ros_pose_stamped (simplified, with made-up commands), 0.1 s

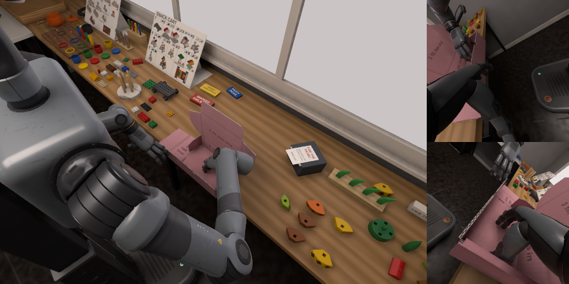R 426 -60 819, 2 1 -100, -13 99 1, 76, tips 17 0 123, 28 93 125, 6 93 125, -17 93 121. L 253 205 834, -2 7 -100, -42 90 7, 96, tips 17 37 106, 32 -130 106, 6 -131 107, -20 -131 104. Base. Camera 95 -462 1710, 39 48 -79, 78 -63 0
right_pose: {position: {x: 0.4262, y: -0.0597, z: 0.8188}, orientation: {x: -0.064, y: 0.998, z: 0.006, w: 0.009}}
right_gripper: {position: 0.0763}
right_thumb: {thumb_x: 0.0169, thumb_y: 0.0001, thumb_z: 0.1235}
right_index: {index_x: 0.0278, index_y: 0.0928, index_z: 0.1245}
right_middle: {middle_x: 0.0056, middle_y: 0.0931, middle_z: 0.1250}
right_ring: {ring_x: -0.0167, ring_y: 0.0929, ring_z: 0.1209}
left_pose: {position: {x: 0.2528, y: 0.2048, z: 0.8335}, orientation: {x: 0.215, y: -0.976, z: -0.037, w: 0.004}}
left_gripper: {position: 0.0960}
left_thumb: {thumb_x: 0.0167, thumb_y: 0.0370, thumb_z: 0.1061}
left_index: {index_x: 0.0318, index_y: -0.1297, index_z: 0.1063}
left_middle: {middle_x: 0.0056, middle_y: -0.1311, middle_z: 0.1072}
left_ring: {ring_x: -0.0205, ring_y: -0.1307, ring_z: 0.1043}
base: {forward: 0.0000, left: 0.0000, turn_left: 0.000}

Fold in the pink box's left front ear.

right_pose: {position: {x: 0.4260, y: -0.0612, z: 0.8123}, orientation: {x: -0.062, y: 0.998, z: -0.005, w: 0.004}}
right_gripper: {position: 0.0789}
right_thumb: {thumb_x: 0.0170, thumb_y: -0.0016, thumb_z: 0.1232}
right_index: {index_x: 0.0279, index_y: 0.0924, index_z: 0.1244}
right_middle: {middle_x: 0.0056, middle_y: 0.0950, middle_z: 0.1255}
right_ring: {ring_x: -0.0163, ring_y: 0.0932, ring_z: 0.1209}
left_pose: {position: {x: 0.2850, y: 0.2096, z: 0.8345}, orientation: {x: 0.194, y: -0.980, z: -0.037, w: 0.004}}
left_thumb: {thumb_x: 0.0168, thumb_y: 0.0372, thumb_z: 0.1060}
left_index: {index_x: 0.0317, index_y: -0.1296, index_z: 0.1064}
left_middle: {middle_x: 0.0056, middle_y: -0.1312, middle_z: 0.1071}
left_ring: {ring_x: -0.0206, ring_y: -0.1307, ring_z: 0.1043}
